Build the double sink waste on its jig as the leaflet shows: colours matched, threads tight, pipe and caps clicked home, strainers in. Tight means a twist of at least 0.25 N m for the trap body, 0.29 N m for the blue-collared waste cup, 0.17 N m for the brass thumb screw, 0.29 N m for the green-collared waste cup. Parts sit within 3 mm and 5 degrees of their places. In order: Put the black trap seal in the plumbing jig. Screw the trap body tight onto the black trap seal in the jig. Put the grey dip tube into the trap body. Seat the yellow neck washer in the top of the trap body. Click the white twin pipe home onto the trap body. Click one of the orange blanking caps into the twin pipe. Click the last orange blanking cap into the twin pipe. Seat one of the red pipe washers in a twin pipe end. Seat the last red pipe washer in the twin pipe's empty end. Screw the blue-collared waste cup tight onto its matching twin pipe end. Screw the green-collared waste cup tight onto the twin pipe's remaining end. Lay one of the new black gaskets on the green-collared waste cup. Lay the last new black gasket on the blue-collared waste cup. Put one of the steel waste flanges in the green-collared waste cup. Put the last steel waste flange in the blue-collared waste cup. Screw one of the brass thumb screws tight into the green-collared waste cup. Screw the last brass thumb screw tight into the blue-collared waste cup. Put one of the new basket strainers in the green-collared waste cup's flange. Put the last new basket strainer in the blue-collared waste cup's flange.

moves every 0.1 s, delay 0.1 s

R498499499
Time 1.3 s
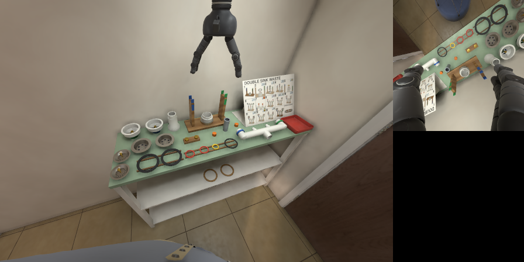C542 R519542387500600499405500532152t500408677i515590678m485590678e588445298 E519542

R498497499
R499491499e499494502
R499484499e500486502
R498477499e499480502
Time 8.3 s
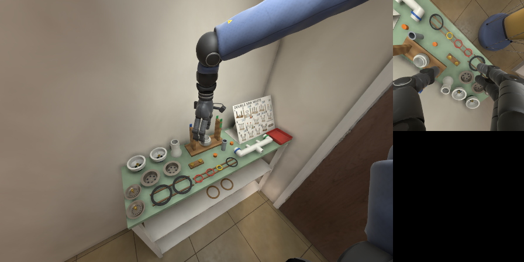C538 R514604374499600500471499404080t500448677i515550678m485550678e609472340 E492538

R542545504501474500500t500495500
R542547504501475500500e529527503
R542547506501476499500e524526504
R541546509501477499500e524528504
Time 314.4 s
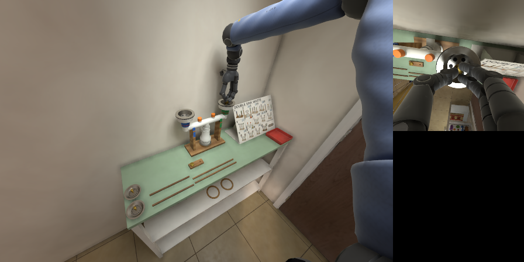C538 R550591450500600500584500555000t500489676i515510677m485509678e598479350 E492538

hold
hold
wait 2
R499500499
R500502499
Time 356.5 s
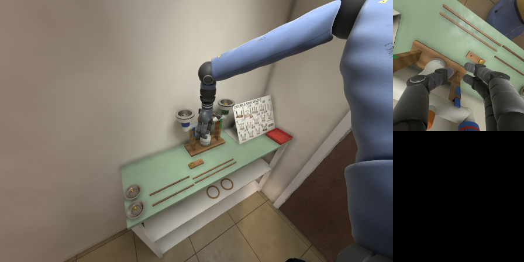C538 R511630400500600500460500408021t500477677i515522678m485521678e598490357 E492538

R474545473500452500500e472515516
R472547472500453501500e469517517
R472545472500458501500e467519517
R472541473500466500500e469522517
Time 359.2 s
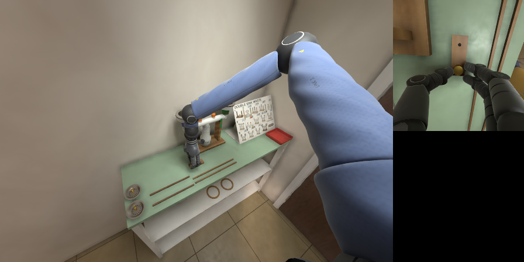C538 R494667381500600500548500412021t500477677i515522678m485521678e580515372 E492538

hold
R499499500
hold
hold
hold
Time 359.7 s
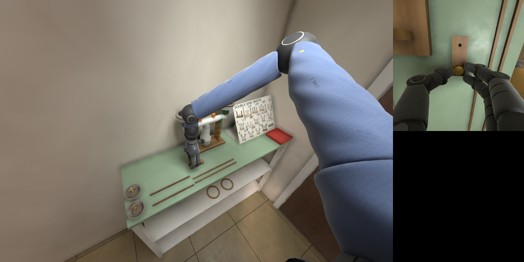C538 R493667382500600500548500412021t500477677i515522678m485521678e580515372 E492538

Rt500506500i500495500m500495500
hold
Rt500506500m500494500
Rt500506500i500495500m500494500
Rt500506500i500495500m500494500
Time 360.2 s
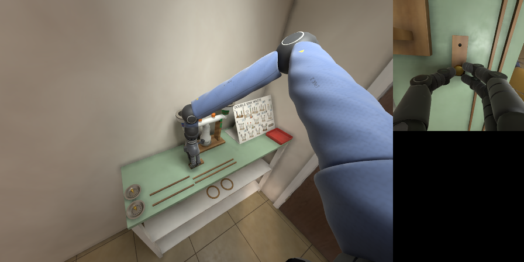C538 R493667382500600500548500412009t500484677i515516678m485515678e580515372 E492538

Rt500506500i500495500m500494500
Rt500506499i500495500m500494500
Ri500495500m500499499
Ri500495500m500499499
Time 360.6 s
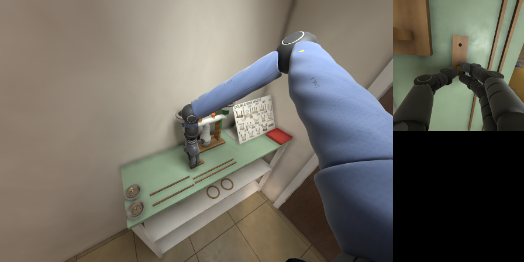C538 R493666382500600500548500412000t500490677i515511678m485512679e580515372 E492538

Rt500503498i500499499m500495498
Rt500507497i500496498m500492498
Rt500510495i500493496m500489496
Rt500511495
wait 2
R499494499
R500488499
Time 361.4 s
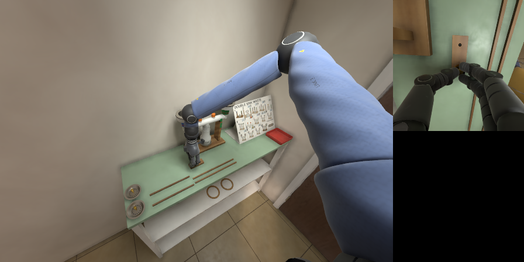C538 R493666382500600500548500412000t500490676i515510678m485511679e580515372 E492538

R500480498500499500500
R500473498500495500500
R500458499500487499500e505470489
R501445499500479499500e505458483
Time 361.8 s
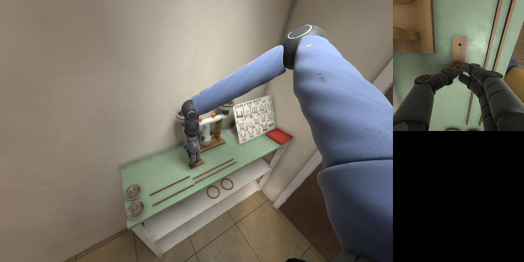C538 R494657381500600500553500415000t500490676i515510678m485511679e583506368 E492538

R500436500500470500500e507452478
R501434500500462500500e508452475
R501433502500457499500e505452473
R500435504500455499500e502455472
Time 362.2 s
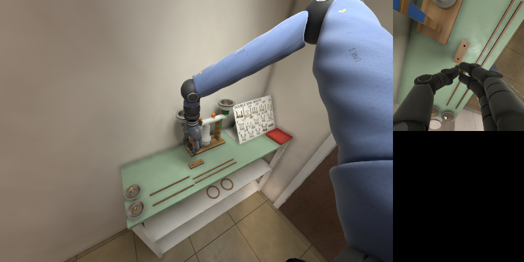C538 R495630382499600501586501450000t500490676i515510678m485511679e586484357 E492538

R498439507500455499500e500458472
R497442508500456499500e497462473
R496445510500457499500e494465475
R495448513500459499500
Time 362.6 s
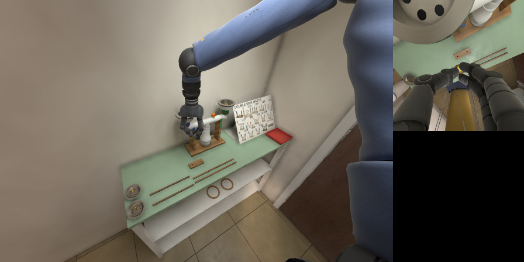C538 R494604386500600501599500514000t500490676i515510678m485511679e585466345 E492538

R494455516499464499500e496486490
R493462519499469499500e495494496
R492471523500473500500e486493496
R489477525500477500500
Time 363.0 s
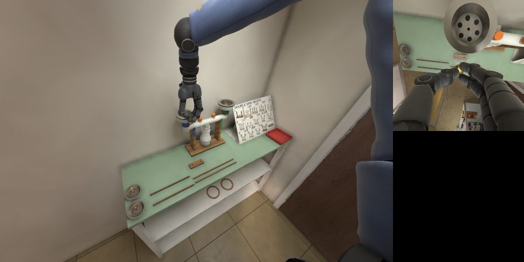C538 R492586394500600500579500562000t500490676i515510678m485511679e582460340 E492538

R487485526500480499500
R486493527501482499500
R486502529501485500500
R487509529501488500500
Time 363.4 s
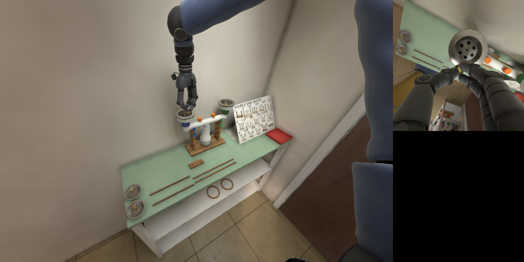C538 R487581406500600500557500582000t500490676i515510678m485511679e571459341 E492538

R491514520501493500500
R495516509
R497515502
R498511499
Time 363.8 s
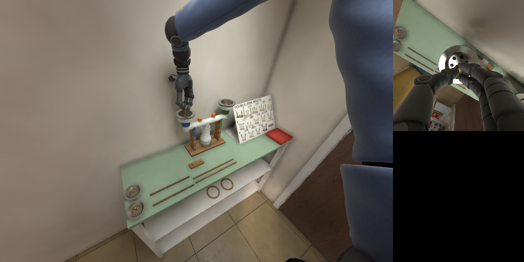C538 R484588414500600500550500587000t500490676i515510678m485511679e566463345 E492538

R499506498
hold
hold
hold
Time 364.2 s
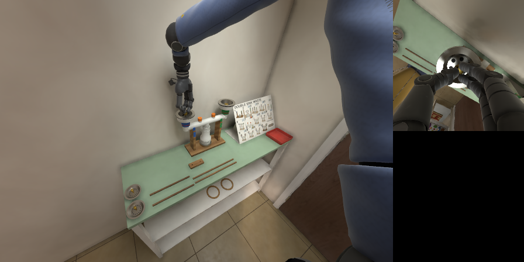C538 R484591414500600500550500587000t500490676i515510678m485511679e566464346 E492538

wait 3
R499500498
R499502498
R499503499
R499503499
R498503499
